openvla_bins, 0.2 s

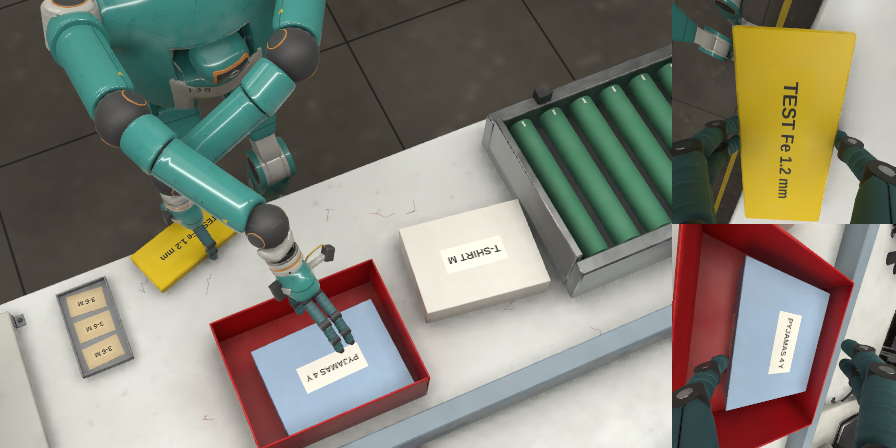R -28 174 1732, 35 73 59, 56 34 -75, 123, tips 0 -71 145, 12 70 147, -12 70 146. L -281 19 1958, 3 45 89, 68 64 -34, 96, tips 0 60 145, 12 -52 147, -12 -52 147. Camera 1767, -2 -45 -89

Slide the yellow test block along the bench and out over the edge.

128 128 128 128 128 128 248 128 128 128 128 128 128 128 128 128 127 128 128 126 127 127 164 128 128 128 128 128 128 128 128 128
